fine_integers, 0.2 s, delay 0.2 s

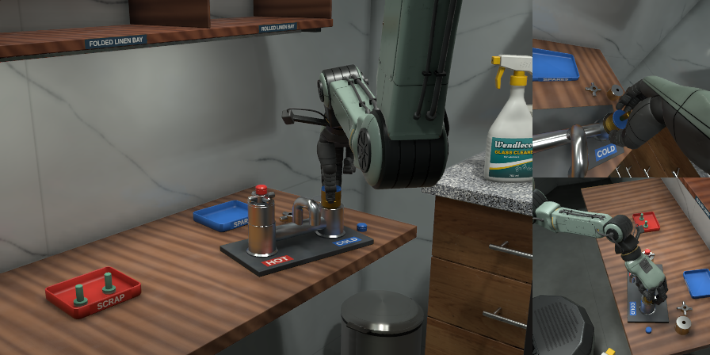R 393 -445 111, 0 0 -100, 38 -93 0, 46, tips 19 23 149, 31 89 150, 8 89 149, -13 49 80. Camera -122 720 517, 48 -83 -29, -87 -49 -1
39317,-44546,11073,30800,6069,-78,4620,1945,2332,14867,3068,8856,15001,800,8869,14945,-1330,4853,7976

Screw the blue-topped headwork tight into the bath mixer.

39372,-44596,11032,28724,12748,-73,4657,1932,2348,14862,3105,8879,14999,746,8916,14942,-1328,4870,7908
